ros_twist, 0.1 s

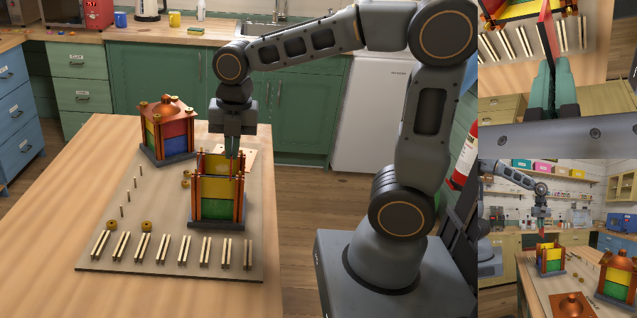R 384 -110 242, 0 0 -100, -100 -1 0, 3. Base. Camera 363 598 649, 1 -86 -52, -100 -4 5

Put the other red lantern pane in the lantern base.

twist: {linear: {x: -0.002, y: -0.107, z: -0.013}, angular: {x: 0.00, y: 0.00, z: 0.00}}
gripper: {position: 0.000}
cmd_vel: {linear: {x: 0.000, y: 0.000}, angular: {z: 0.00}}
